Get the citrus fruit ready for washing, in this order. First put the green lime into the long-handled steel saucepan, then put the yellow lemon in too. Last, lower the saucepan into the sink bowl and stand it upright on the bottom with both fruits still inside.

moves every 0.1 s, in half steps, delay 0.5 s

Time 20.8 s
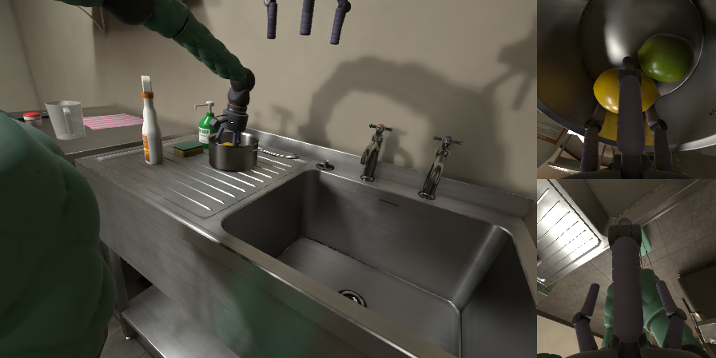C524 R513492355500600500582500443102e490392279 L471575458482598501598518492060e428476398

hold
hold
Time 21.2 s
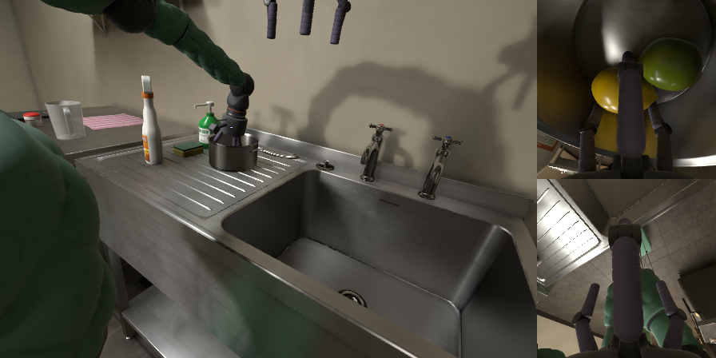C524 R513492355500600500582500443102e490392279 L470577458482598501598518492073e428479398

R485522535503506497460 L506446496
R476542562504512495460 L509408497
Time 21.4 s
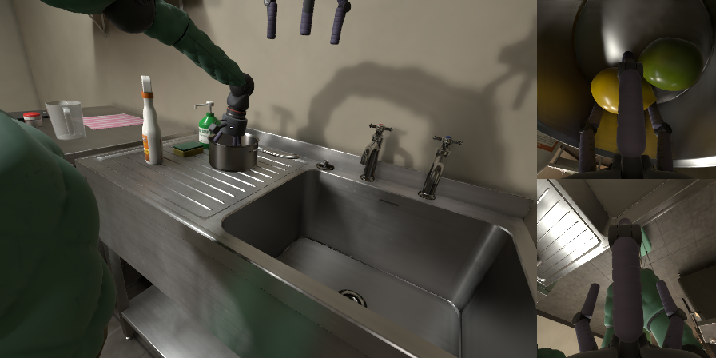C524 R513492355500600500582500443102e490392279 L470577458482598501598518492073e428479398

R469556583504516495500 L509382497
R462568599506518494500 L501362503
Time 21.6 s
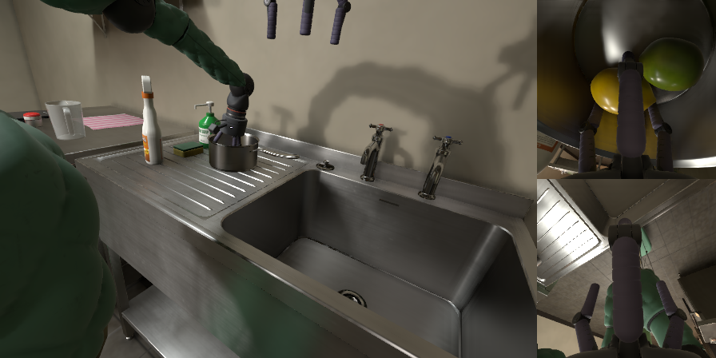C524 R513492355500600500582500443102e490392279 L470577458482598501598518492073e428479398

R457574606506520494460 L488354511
R456576610509520492465 L464358526
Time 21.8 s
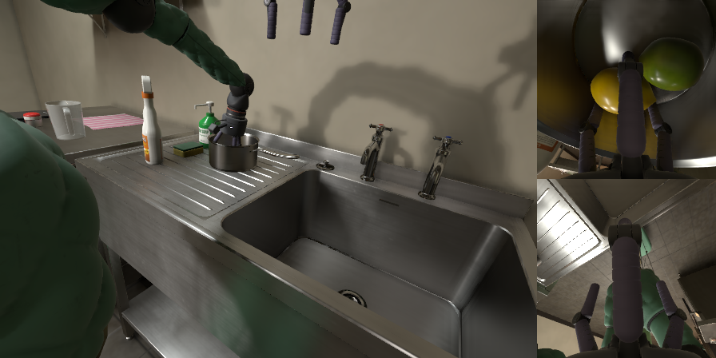C524 R513492355500600500582500443102e490392280 L470577458482598501598518492073e428478398

R456576612509520492500 L441366540
R456576612509520492500 L423376551
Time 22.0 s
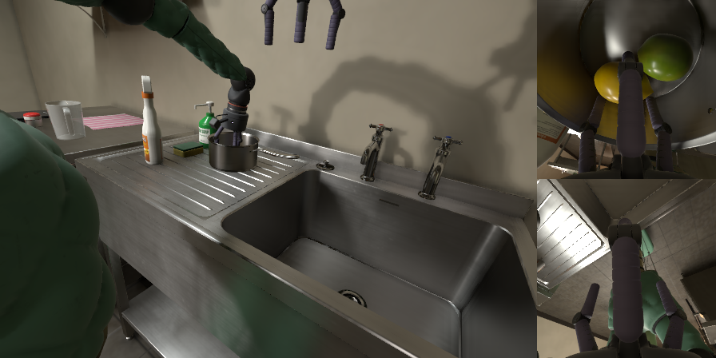C524 R512495359501600500581499441102e491393283 L471571458482598502598518492073e428474398

R456576612509522492500 L413384556
R457576612507522492500 L413392556
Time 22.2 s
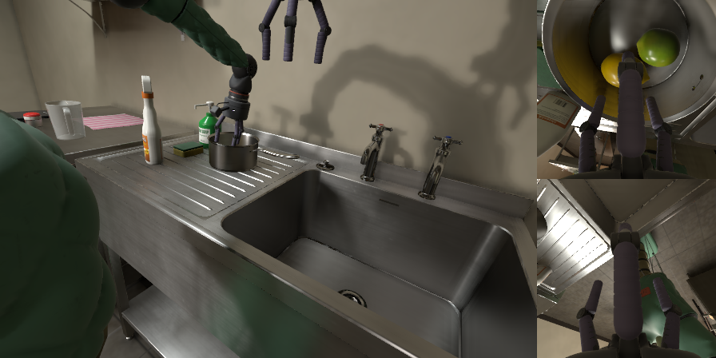C524 R509500367502600501577499437083e492395291 L472561458482598502598518492073e427466398

R457576612507522492500 L418400551
R457576612509522492500 L435418540
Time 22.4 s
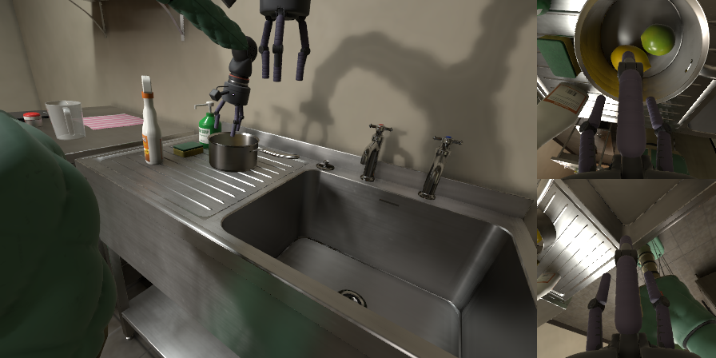C524 R506506375504600502574498433057e492399300 L471550459482598502598518492073e425458398

R458576610509520492500 L451438528
R458576610509520492500 L470460515
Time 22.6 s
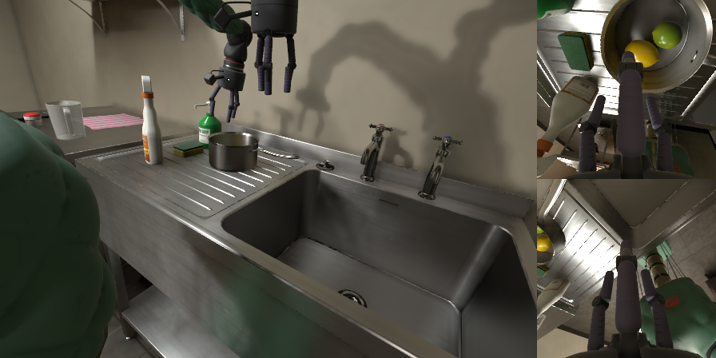C524 R503512384507600504570498429049e491403308 L465540463482598502598518492073e421452399

R460576611509520492500
R460576611509522492500
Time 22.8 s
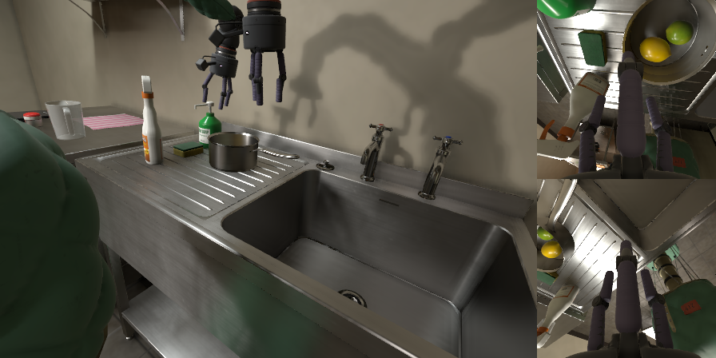C524 R499519393509599505566498425049e490408317 L459532468483598502598517492073e416448400

R461576609509522492500
R462572603509520492500
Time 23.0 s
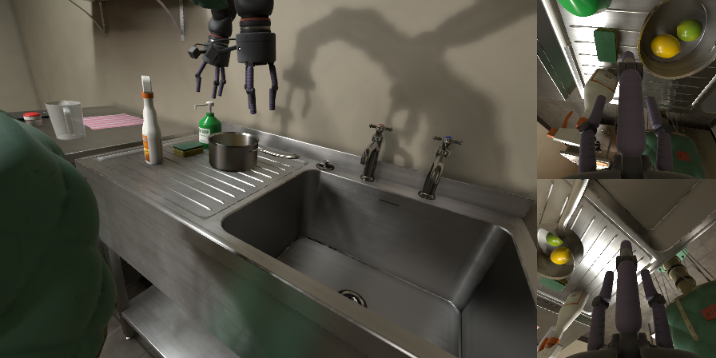C524 R496525402511599506561497421049e487414326 L453525472483598501598517492073e413445401

R466564594507518492500
R472550575506514494500
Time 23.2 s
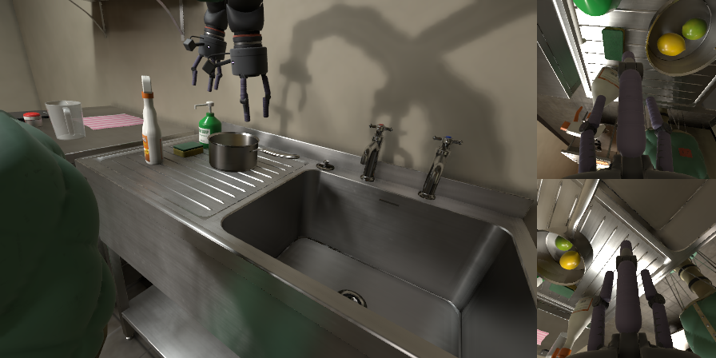C524 R493531411514599507556498417049e485421334 L450521474483598501598517492073e411444402

R480536555506510496500
R490520532505506497500
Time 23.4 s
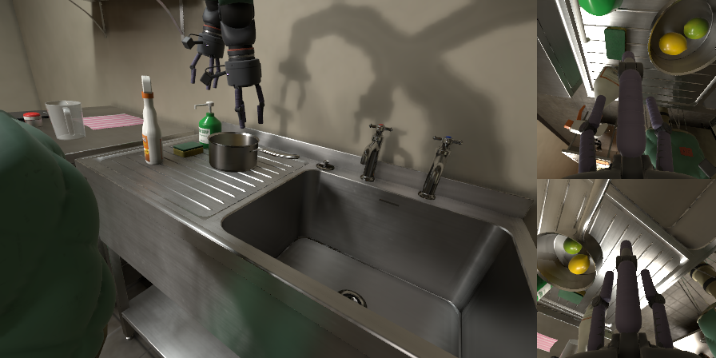C524 R490537420516598507552498414049e481429341 L449520475483598501598517492073e411444402

hold
hold
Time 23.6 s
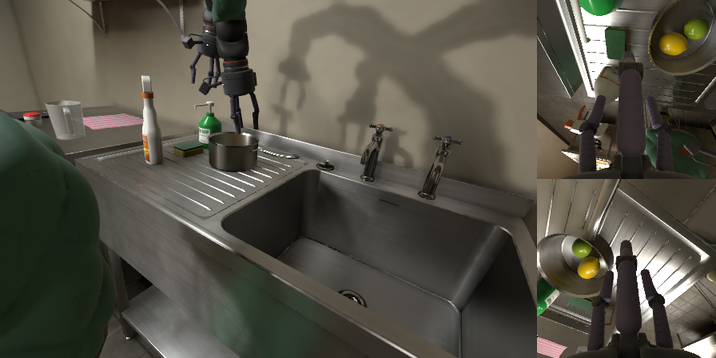C524 R487543429518598508546499411049e477438348 L449520475482598501598518492073e411444402

hold
hold
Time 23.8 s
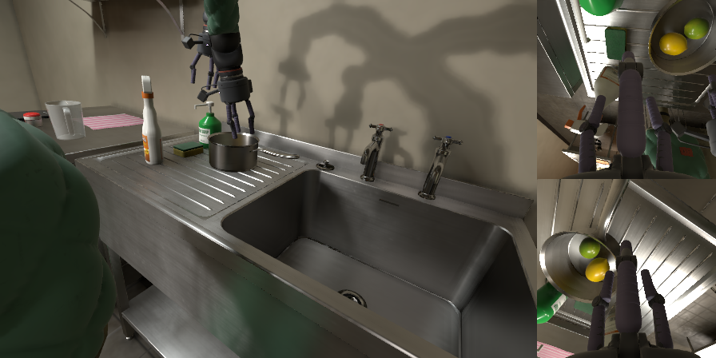C524 R484548436521597508542499409049e473446353 L449520475482598501598518492073e411444402

hold
hold
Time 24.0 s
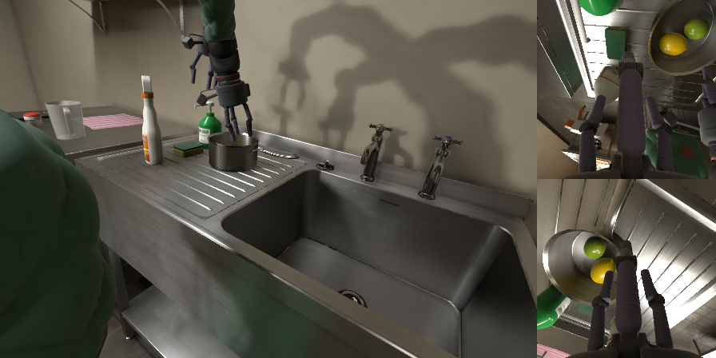C524 R483551439522597509540499408049e471451355 L449520475482598501598518492073e411444401

R500494494
L500496494
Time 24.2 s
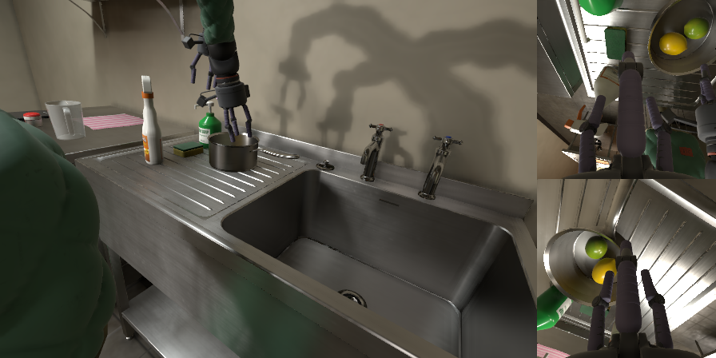C524 R483551440522597509540500408049e471452356 L449520475482598501598518492073e411444401

R500492494
hold
hold
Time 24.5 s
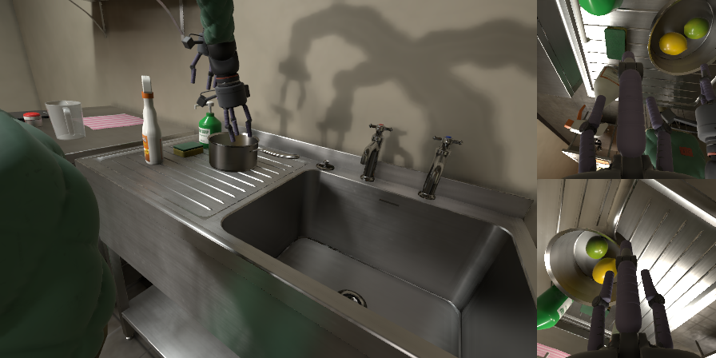C524 R483551440522597510540500408049e471452356 L449520475482598501598518492073e411444401

hold
R503516497
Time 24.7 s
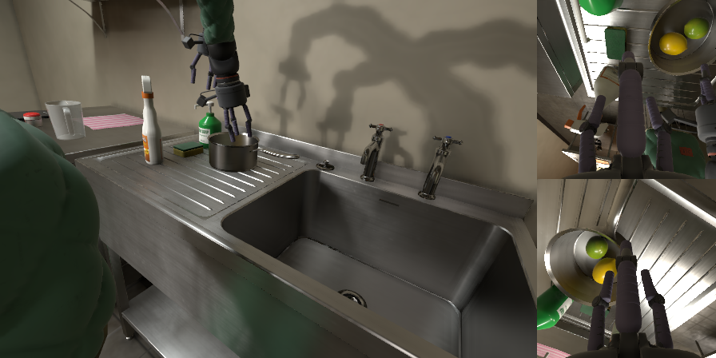C524 R482551440522597510540500408049e471452355 L449520475482598501598518492073e411444401

R505538497
R509570499
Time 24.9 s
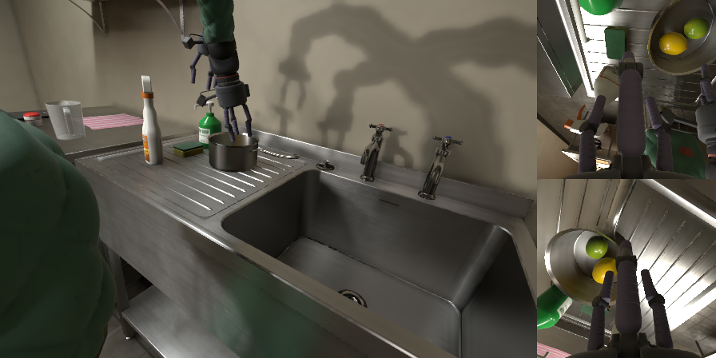C524 R482551440522597510540500408049e471451355 L449520475482598501598518492073e411444401

R512588502
R512596502
R510590501500500500460
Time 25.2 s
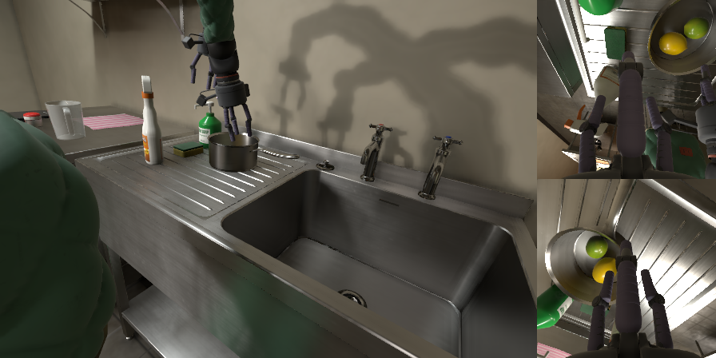C524 R482551440522597510540500408049e471451355 L449520475482598501598518492073e411444401

R507574504500500500460 L500496494
R503556505502500501460
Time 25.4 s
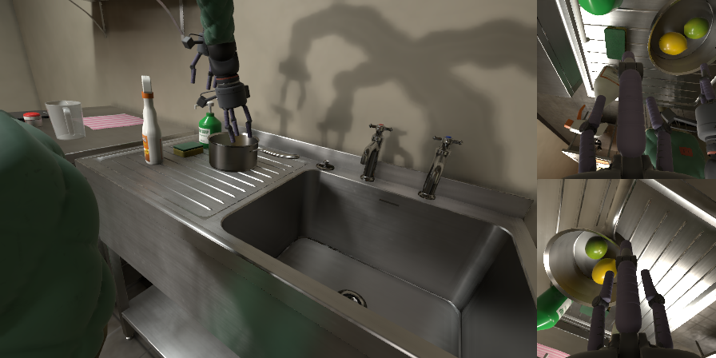C524 R483553440522597510540500408049e471453356 L449520474482598501598518492073e411444401

R501534504503500499460
R500514500503500499466
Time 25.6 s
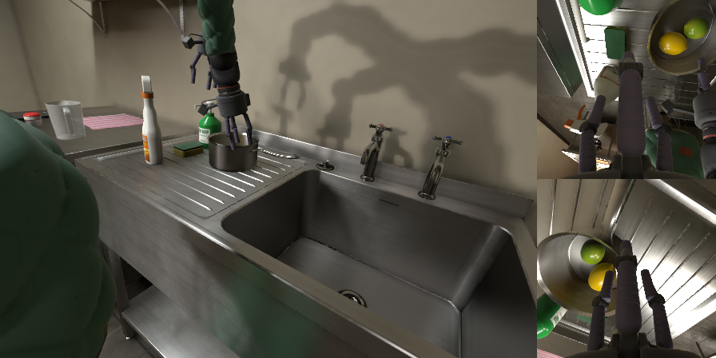C524 R483560440522597509540500408049e471458357 L449520474482598501598518492073e411444401

hold
hold
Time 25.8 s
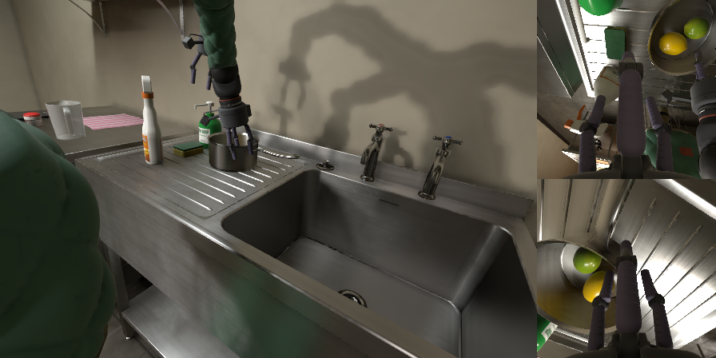C524 R485567441522597509540500408049e471465358 L449520475482598501598518492073e411444401

hold
hold
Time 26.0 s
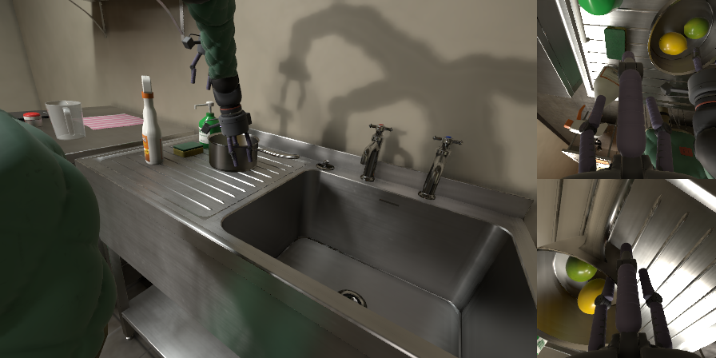C524 R485573442522597509540499408034e470471359 L449520474482598501598518492073e411443401

hold
hold
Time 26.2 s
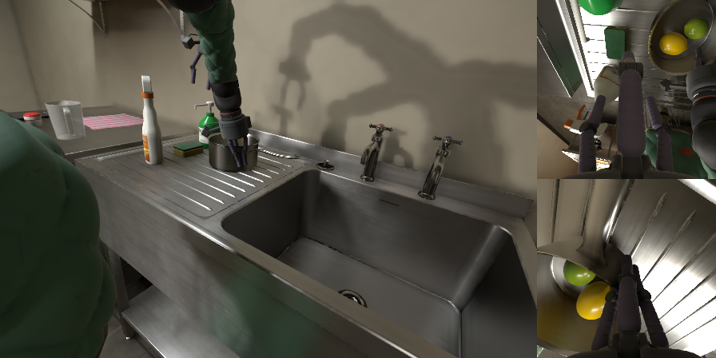C524 R485575442522597510540500408009e470473359 L449520474482598501598518492073e411443401

R507480483496502499500
R518460470496504499500
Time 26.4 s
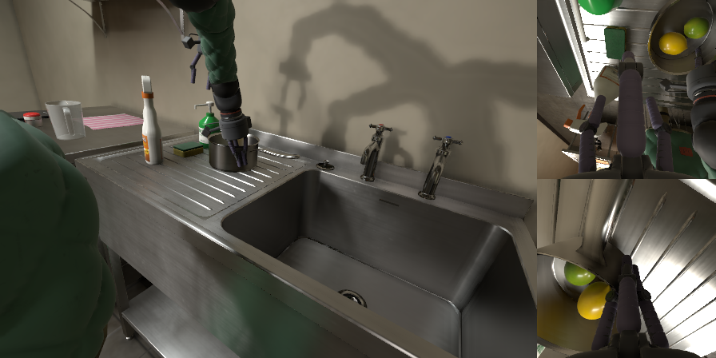C524 R485575442522597511539502408008e470472359 L449520474482598501598518492073e411443401

R541440444496510499500
R561428423499516497500
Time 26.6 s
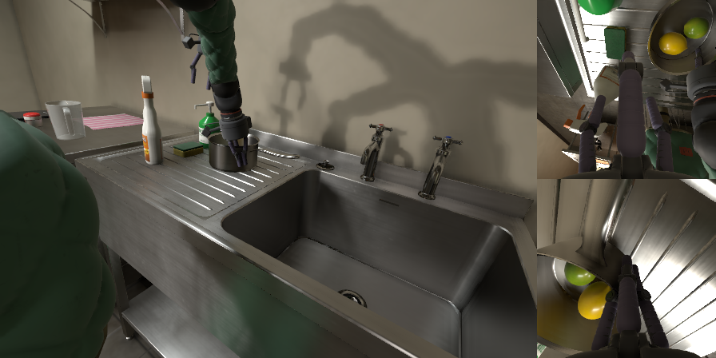C524 R485575442522597511539502408008e470472359 L449520474482598501598518492073e411443401

R579432404504520499500
R589452388504520501500
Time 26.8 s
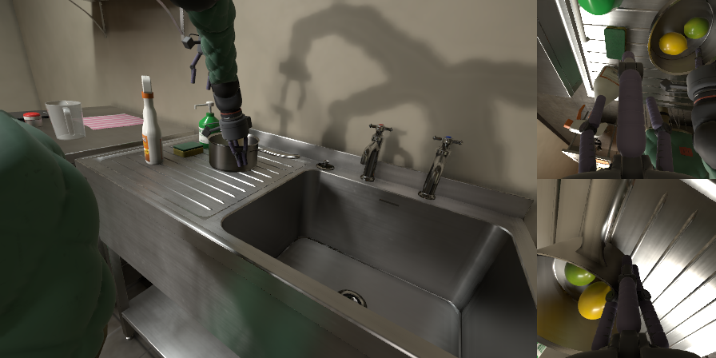C524 R485575442522597511539502408008e470472359 L449520474482598501598518492073e411444401

R596474380504520501500
R598486378504520501500
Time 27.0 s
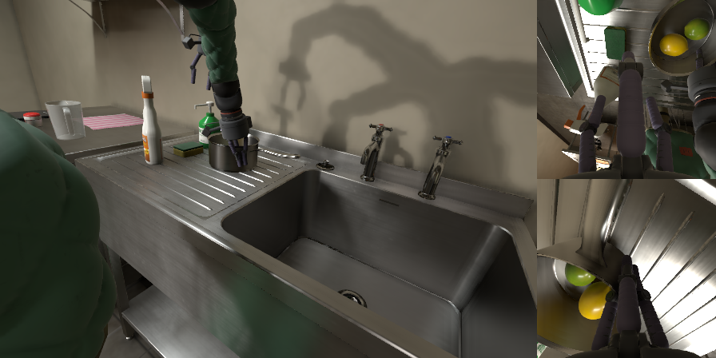C524 R486574441522597510538500408008e471470358 L449520475482598501598518492073e411444401

R599490376502520501500
R597490376502520501500
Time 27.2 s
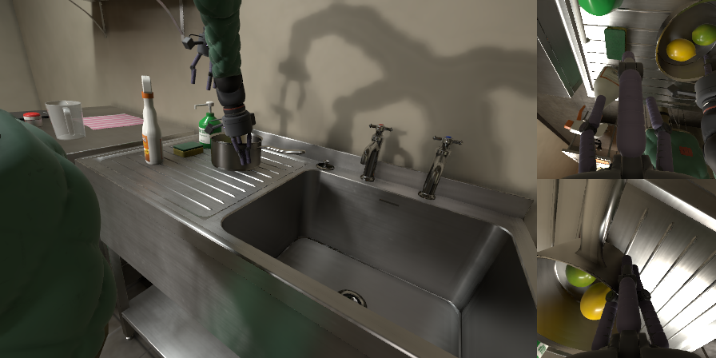C524 R489570436523597507535498406008e474463356 L449520475482598501598518492073e411443401

R597490376502520501500e576460432
R597492376502520501500e575462430
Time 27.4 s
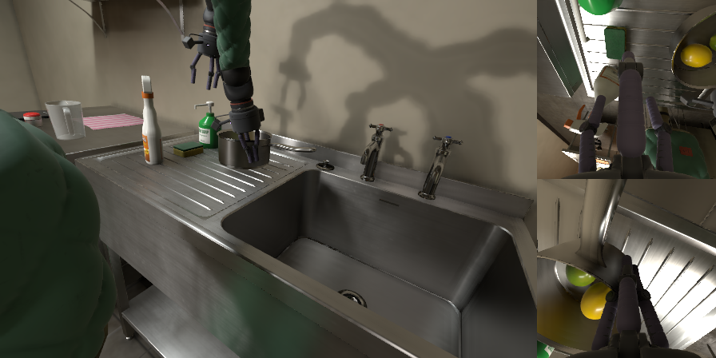C524 R496565428524597506530499405008e480455352 L449520474482598501598518492073e411443401

R597494376502520501500e573468429
R597498376503520499500
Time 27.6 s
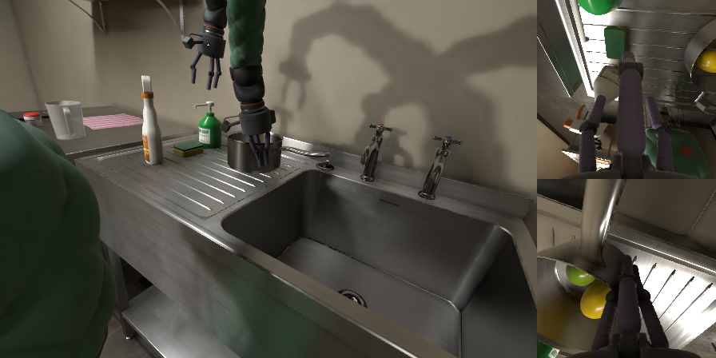C524 R504565418524597505525499403008e487449347 L449520474482598501598518492073e411443401

R594514379503522499500
R587534385503524499500
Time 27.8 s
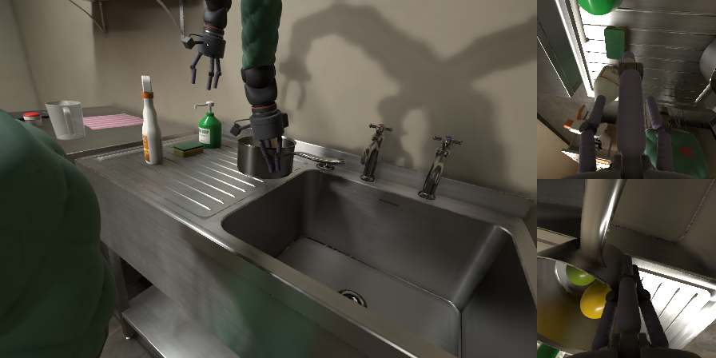C524 R512565409524597504520499402008e493446342 L449520474482598501598518492073e411443401

R573568404503524499500
R557596426504524499500
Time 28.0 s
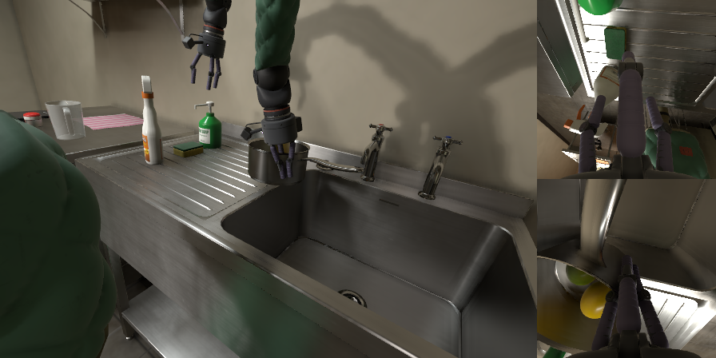C524 R519565399524597502514499401008e499442336 L449520474482598501598518492073e411443401

R537622451504520499500
R517638472504516499500
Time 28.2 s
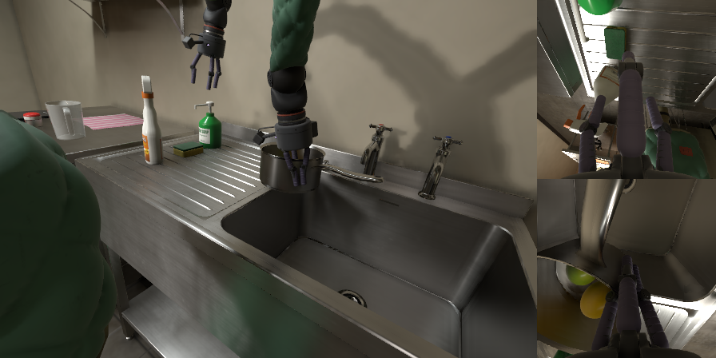C524 R527565390524597501509499400008e504440330 L449520474482598501598518492073e411443401

R506646489
R497648495
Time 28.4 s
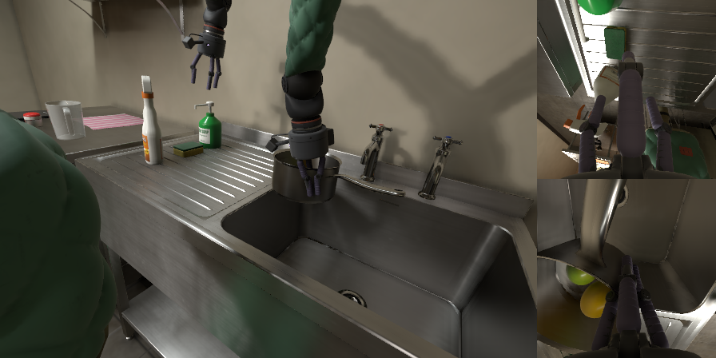C524 R535567381524597499503498400008e509440325 L449520474482598501598518492073e411443401

R496648499
R496648501
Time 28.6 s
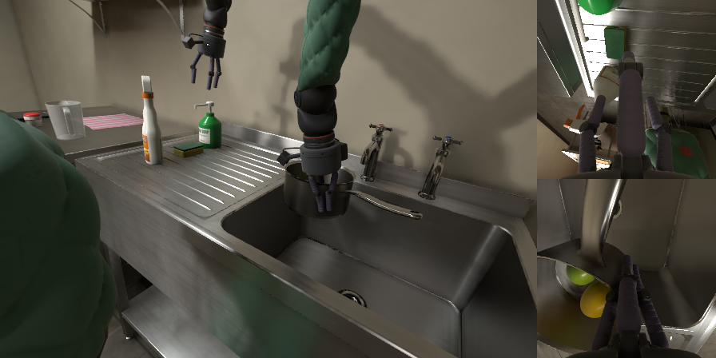C524 R540574374524597497496498400008e513445323 L449520474482598501598518492073e411443401

R497648501
R495648503
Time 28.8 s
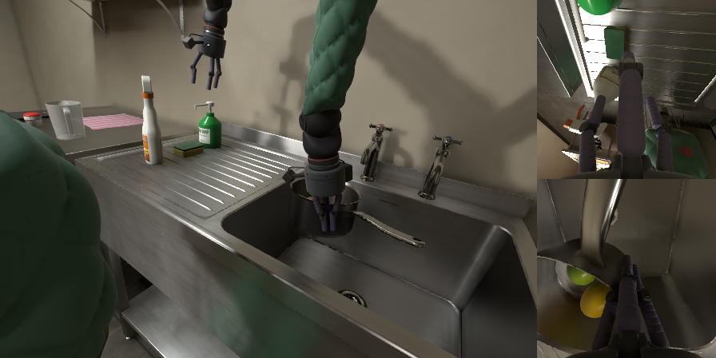C524 R543585371524597496490499400008e515454323 L449520474482598501598518492073e411443401

R496638501e481646507
R495622503505500497500
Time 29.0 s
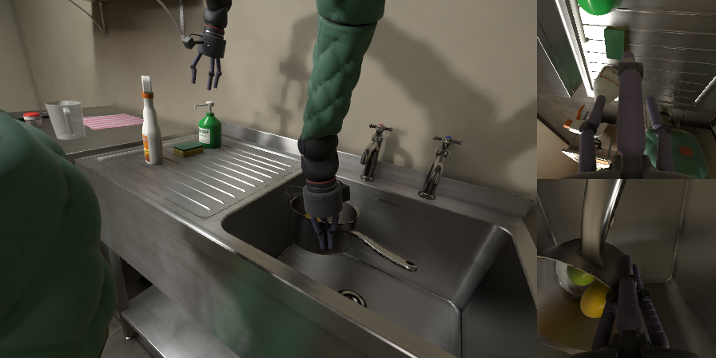C524 R543597370524597495489498401008e516465325 L449520474482598501598518492073e411443401

R497594501
R497568503
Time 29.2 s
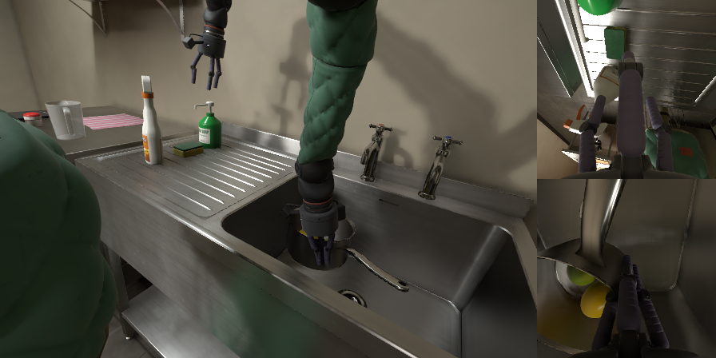C524 R543609370523597495488498401008e516476326 L449520474482598501598518492073e411443401

R497546503
R497534501
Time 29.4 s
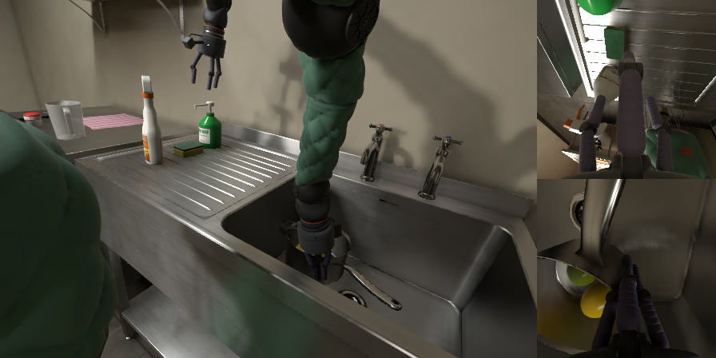C524 R543622370523597495488498401008e515488327 L449520474482598501598518492073e411443401

R496520499
hold
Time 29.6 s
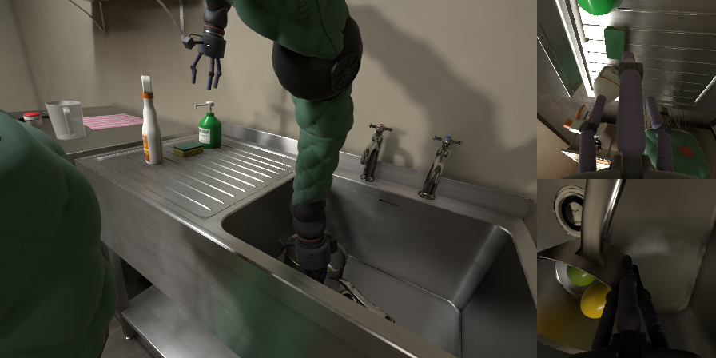C524 R543633370523597495488498401008e513499328 L449520474482598501598518492073e411443401

hold
hold
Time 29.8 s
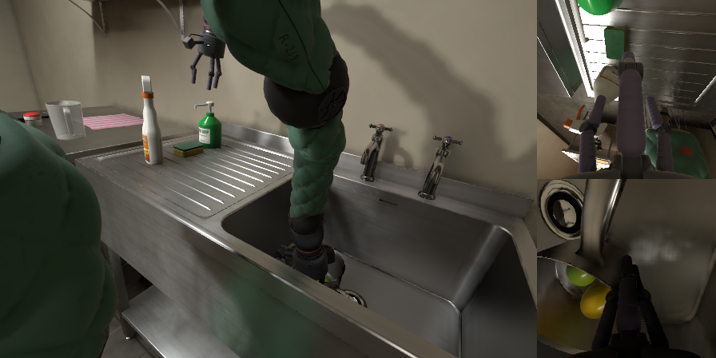C524 R543640370524597495488498401008e511507328 L449520474482598501598518492073e411443401

hold
R499492497500500500500
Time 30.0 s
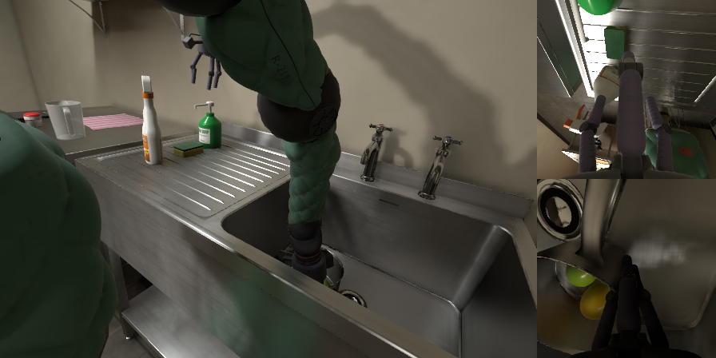C524 R543643371524597497488500401008e510510327 L449520474482598501598518492073e411443401

hold
hold
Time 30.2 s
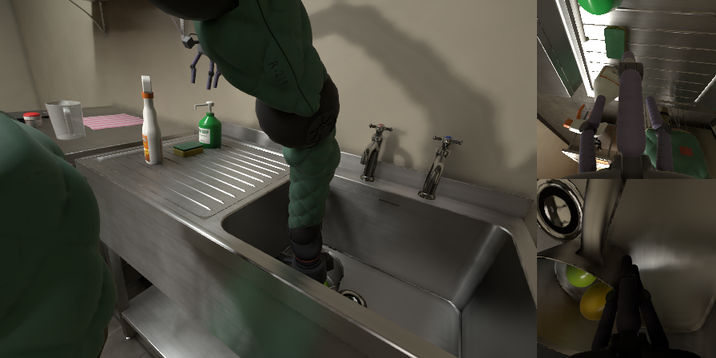C524 R543644371524597499488502401008e510511326 L449520474482598501598518492073e411444401

hold
R497492497500500500500
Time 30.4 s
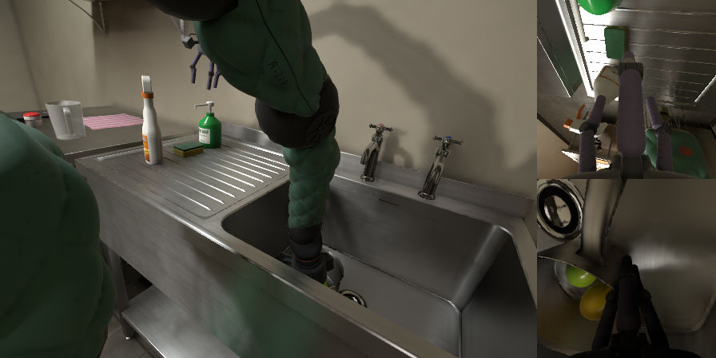C524 R543644371524597499488502401008e510511327 L449520474482598501598518492073e411444401

hold
hold
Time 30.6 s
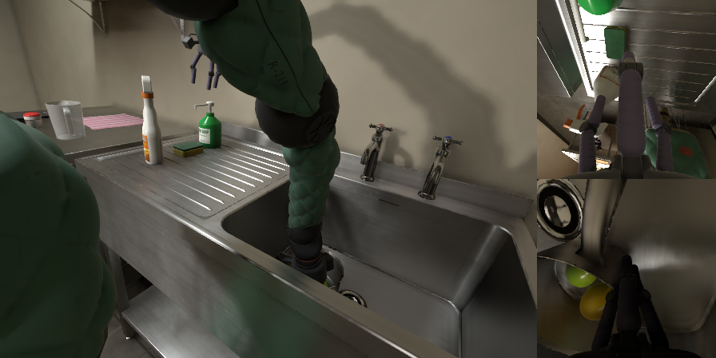C524 R543644371524597499488502401008e510511326 L449520474482598501598518492073e411444401

hold
R499492497500500500534
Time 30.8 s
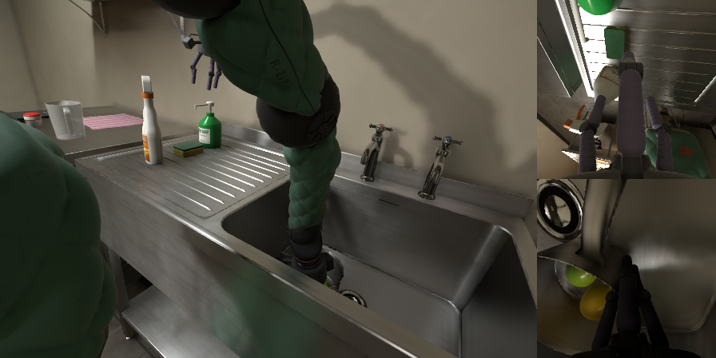C524 R543644371524597499488502401008e510511326 L449520474482598501598518492073e411444401

R499496497
hold
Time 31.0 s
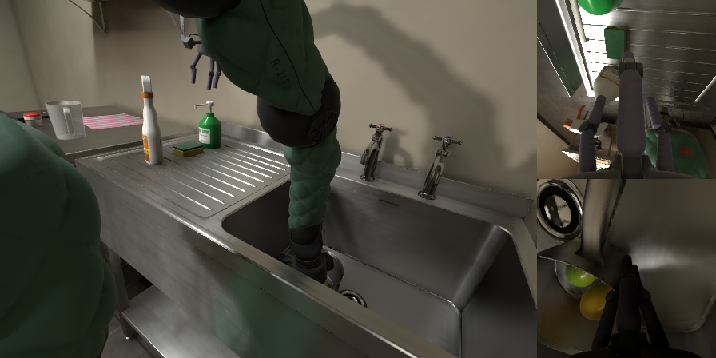C524 R543644371524597499488502401008e510511326 L449520474482598501598518492073e411444401

hold
hold
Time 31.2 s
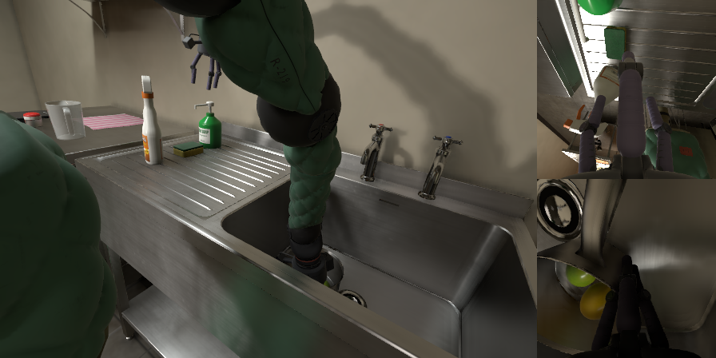C524 R543644371524597499488502401008e510511326 L449520474482598501598518492073e411444401

hold
hold
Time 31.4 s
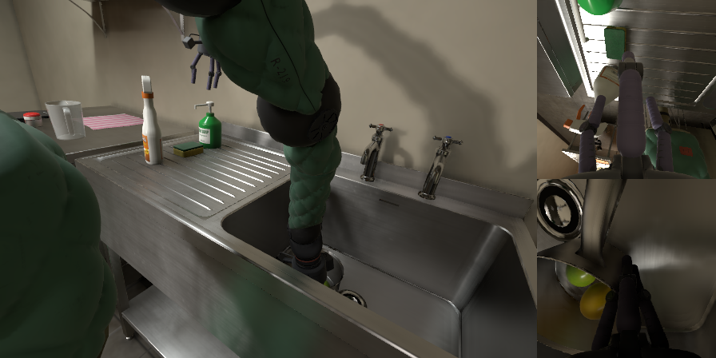C524 R543644371524597499488502401008e510511326 L449520474482598501598518492073e411444401

R496488494496500499500
R492472491
